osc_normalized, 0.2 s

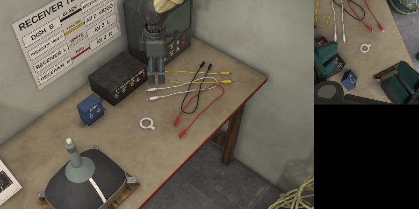R 720 -187 282, -1 2 -100, -26 97 2, 112. Base. Camera 465 620 1119, 20 -61 -77, -96 -27 -3

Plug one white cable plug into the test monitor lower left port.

[0.052, -0.342, -0.024, 0.004, -0.009, 0.100, -1.00, 0.000, 0.000, 0.000]
